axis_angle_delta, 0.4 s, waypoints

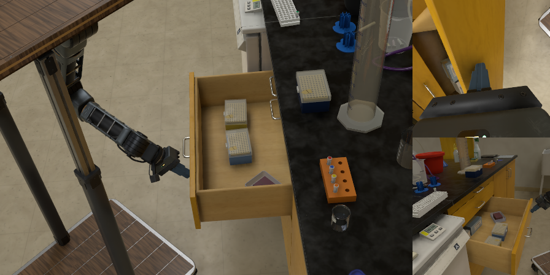R 419 -254 663, 48 -44 -76, -57 51 -65, 0. Camera -342 -1262 2118, 46 53 -72, 69 -72 -9

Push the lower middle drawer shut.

position: 7.5 -7.3 0.1; rotation: -0.32 0.79 0.52 3.6; gripper: 0.0
